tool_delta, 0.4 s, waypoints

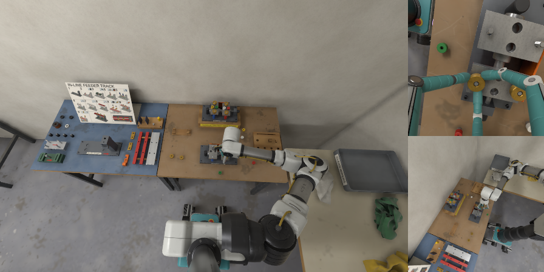R 131 1080 402, 0 100 0, 33 0 94, 21, tips 0 -16 198, 16 6 199, -13 11 198. Base. Camera 1172, 0 89 45, 100 0 0

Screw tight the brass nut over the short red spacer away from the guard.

R500501499500500508504t500526490i461490483m527471483 B500500500
